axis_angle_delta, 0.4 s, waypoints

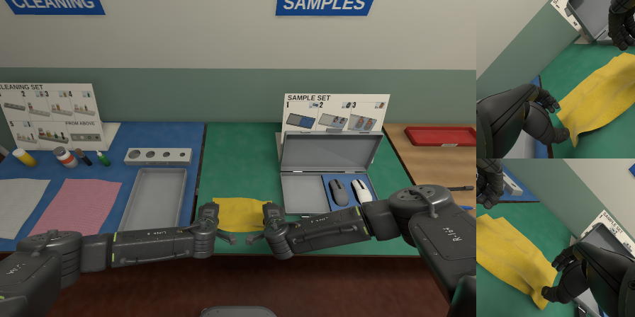R 424 -96 83, 14 0 -99, 99 -1 14, 37, tips 13 15 104, 18 65 106, 4 65 106, -10 65 102, -23 66 92. L 426 78 82, 14 0 -99, -99 1 -14, 37, tips 13 -15 104, 17 -64 105, 4 -64 105, -11 -64 102, -23 -66 92. Base. Head 0 52. Camera 129 0 801, 61 0 -79, 0 -100 0

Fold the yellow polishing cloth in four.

right position: 1.0 -0.2 0.2; rotation: 0.00 0.35 0.94 3.9; gripper: 1.6; thumb: 0.0 1.2 0.1; index: 0.0 -1.2 0.0; middle: 0.0 -1.2 0.0; ring: 0.0 -1.2 0.0; little: 0.0 -1.2 0.0
left position: 1.1 -0.1 0.4; rotation: 0.00 0.33 -0.94 4.1; gripper: 1.6; thumb: 0.0 -1.1 0.0; index: 0.0 1.2 0.0; middle: 0.0 1.1 0.0; ring: 0.0 1.1 0.0; little: 0.0 1.1 0.0
base: 0.0 0.0 0.0
head: -0.1 0.0
